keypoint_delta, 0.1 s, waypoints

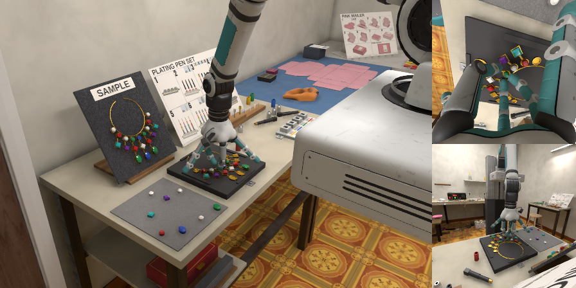R 9 570 945, 0 100 0, -25 0 97, 20, tips 0 -19 147, 109 -35 133, 10 13 147, -11 14 148, -112 -36 130. Base. Camera 1371, 0 47 88, 100 0 0

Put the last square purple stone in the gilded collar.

R428500445490500490508500511t500497499i503499496m503505500r498504499l498499498 B500499500
